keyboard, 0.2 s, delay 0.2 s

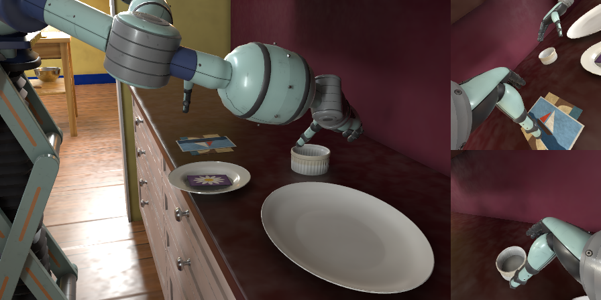R 212 286 921, -23 74 63, 88 -12 46, 96, tips 15 -12 123, 21 106 124, 4 106 126, -12 107 121. L -48 277 1155, 18 98 -2, -97 18 13, 96, tips 15 12 123, 21 -106 124, 4 -107 125, -13 -107 122. Camera 386, 0 33 94, 100 0 0

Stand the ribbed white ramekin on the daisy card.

R> a2 f13 w13
